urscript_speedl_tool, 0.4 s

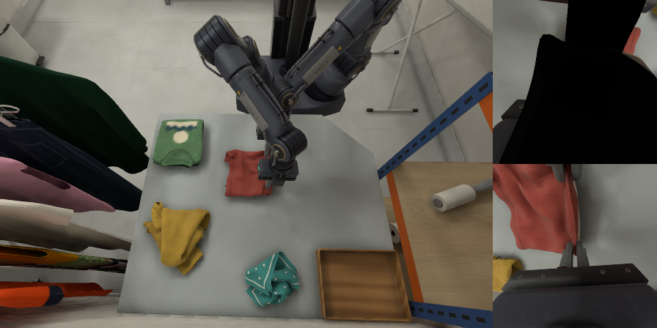R 65 767 285, -14 98 -11, 99 14 2, 7. L 65 766 398, -14 92 -37, -99 -15 -1, 8. Base. Camera 817, -2 91 42, 100 2 0

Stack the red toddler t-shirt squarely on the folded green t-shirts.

speedl(in_tool([-0.004, -0.076, -0.067, 0.00, 0.00, 0.00]), a=5) # right
rq_move(244) # right
speedl(in_tool([0.021, 0.077, -0.062, 0.00, 0.01, 0.00]), a=5) # left
rq_move(245) # left
set_base([0.000, 0.000, 0.000])
